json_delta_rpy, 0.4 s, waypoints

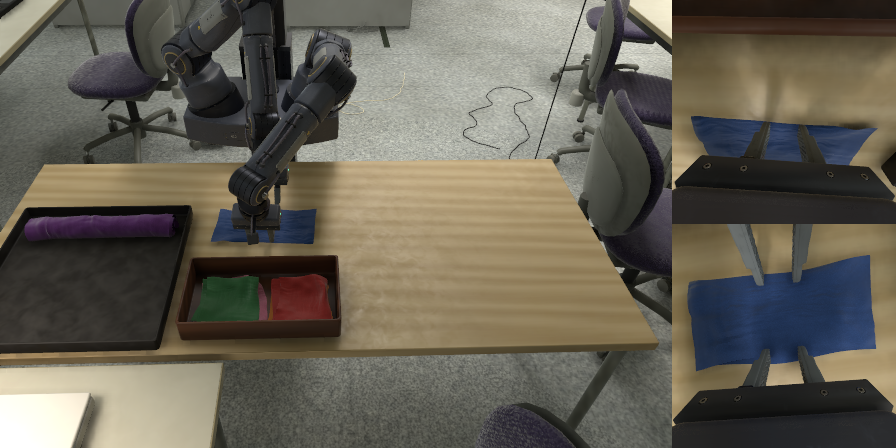R 426 37 16, 30 -2 -95, -5 -100 0, 39. L 540 31 15, -30 2 -95, -5 -100 0, 39. Base. Camera 1502 191 927, -74 2 -67, 2 100 1

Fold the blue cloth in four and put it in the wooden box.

{"right": {"position": {"x": -0.4, "y": 0.0, "z": -2.6}, "grip": 0.27}, "left": {"position": {"x": 0.1, "y": -0.2, "z": -1.7}, "grip": 0.27}, "base": {"forward": 0.0, "left": -0.1, "turn_left": 0.0}}
